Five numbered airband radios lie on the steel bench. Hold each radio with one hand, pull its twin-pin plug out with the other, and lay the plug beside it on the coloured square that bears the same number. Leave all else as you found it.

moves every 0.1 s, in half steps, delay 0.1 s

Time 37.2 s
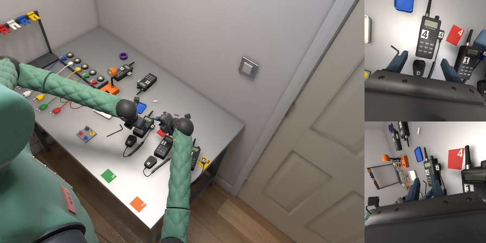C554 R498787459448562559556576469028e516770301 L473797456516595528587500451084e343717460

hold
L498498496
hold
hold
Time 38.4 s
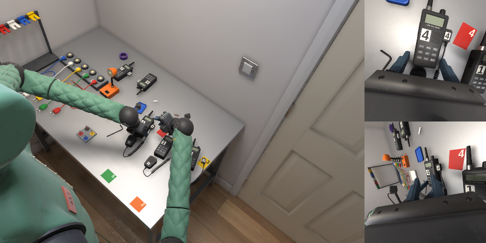C554 R498787459448562559556577469028e516770301 L474811458516595529587500451075e346723458

hold
L501496497500500500471
hold
hold
hold
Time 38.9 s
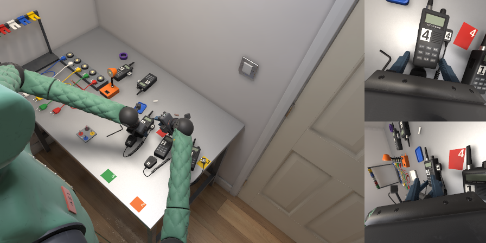C554 R498787459448562559556577469028e516770301 L475811458516595529587500451065e346723458

hold
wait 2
R497500499 L497494499498500496500
R494502502 L497490499495500489500
R488508507 L497486499489500481500
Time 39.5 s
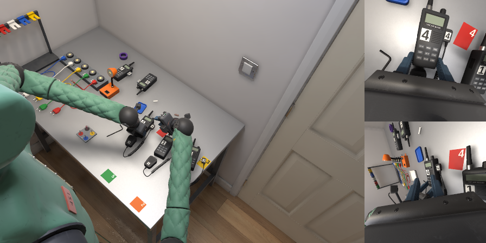C554 R498787459448562559556577469028e516770301 L474811458517595528587499451057e345723458

R485512511 L499482498485500471500
R486514513 L499480498486500467500
R488512512 L499482498485498465500
R490510511 L499482498482498464500
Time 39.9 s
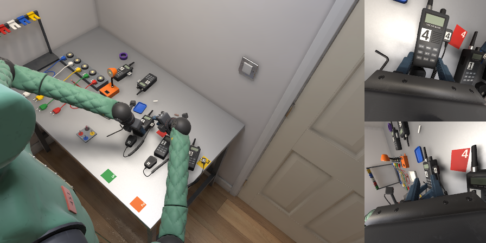C554 R495790462448562559556577469028e514770304 L474809458534592519585478452057e337717458

R491508508 L500480500480500465500
R493506505 L499480498481500467500
R494502502 L499478498484500468500
R498500501 L499480498485500471500
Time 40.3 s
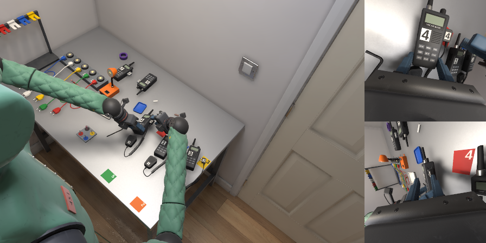C554 R493793465448562559556577469028e512770306 L474806458556583506577451458057e328709458

R497500499 L499484498488500477500
R499498498 L499490498494500485500
hold
hold
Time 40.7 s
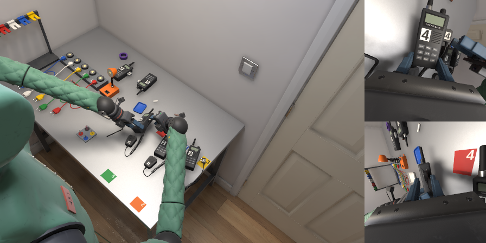C554 R492794465448562559556577469028e512770306 L474803458569573499567436463057e325705458

hold
R492506506e484496522
R483516516
R481518517498500501500
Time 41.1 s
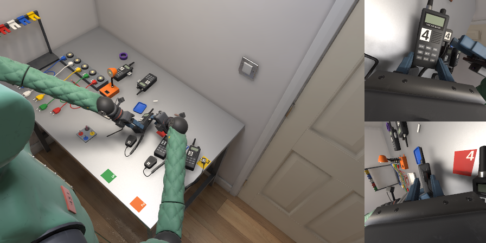C554 R491795466448562559556577469028e510770308 L474803458569573499567436463057e324705458

R484512513
R492506506
hold
hold
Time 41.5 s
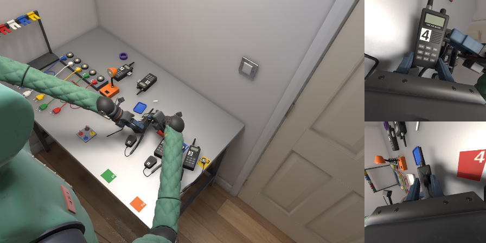C554 R489798469448562558556577468028e508769310 L474804458569573499567436463057e325705458

R500496496500500500472
hold
hold
hold
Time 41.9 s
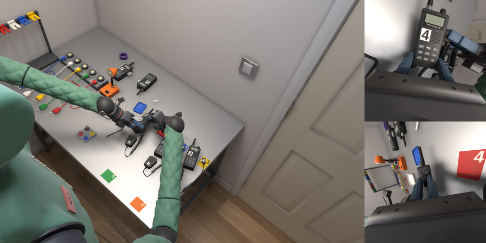C554 R489798469448562558556576468010e508769310 L474803458569573499567436463057e325705458

R499496498502502499500
R503492497
R508488492503504497500
R511484491503506497500
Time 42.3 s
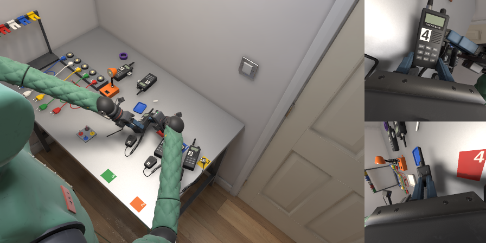C554 R489798469449562559556576468009e508769310 L474803458569572499567436463057e325705458

R515482489503506497500
R519480489503504497500
R519480489503504497500
R519480489
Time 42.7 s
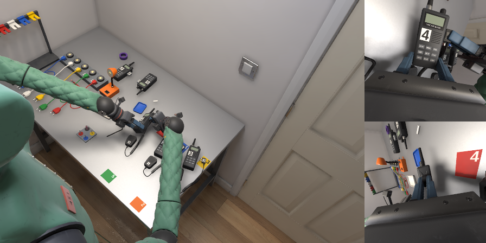C554 R490796468452563561557575468009e509770308 L475803458570571498565435461057e325705458

R511486491
hold
hold
hold
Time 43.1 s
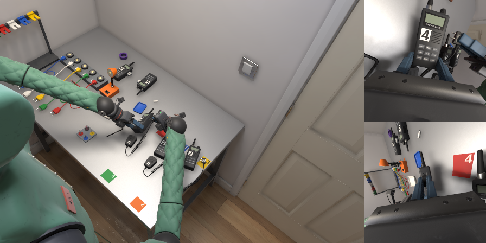C554 R493793467453563562557575467009e511770306 L474803458569573499567436463057e325705458

R513502494496500491500 L498498496504500505500
R525508493490500482500 L500500496507500510500
R536514493483498477500 L502502495511500515500
R541522493480498474500 L501502497512500519500
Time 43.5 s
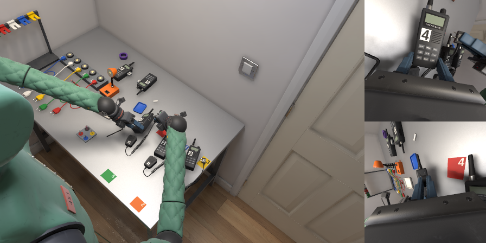C554 R497795466459570559564568464009e513769307 L474804458565576501571441461057e325706457

R541528493479498472500 L501502497512500519500
R536532493478496470500 L500502496513500520500
R527532493478496470500 L498504496513500520500
R520534491482498473500 L498502496513500520500
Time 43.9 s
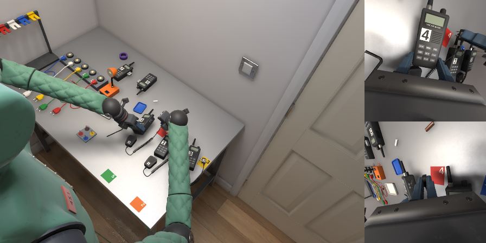C554 R506802465474585546577547456009e521763312 L475806458552585508578456457057e329710457

R510534493488498483500 L498502496513500520500
R505530496494500492500 L500502496513500520500
R503520497 L503500497513500520500
R500512496500500500510e486500513 L502502495511500521500
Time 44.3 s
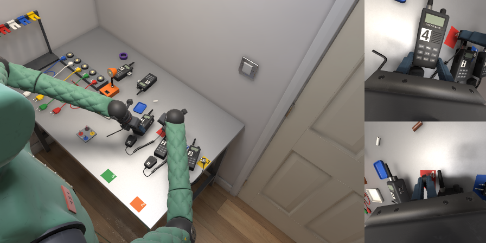C554 R508810465484591539582534454009e522760316 L474807458538591517584473453057e334715458

R498506496500500500508 L500502496511500521500
L499502498513500520500
L499502498512500519500
R499492498 L499502498509500516500
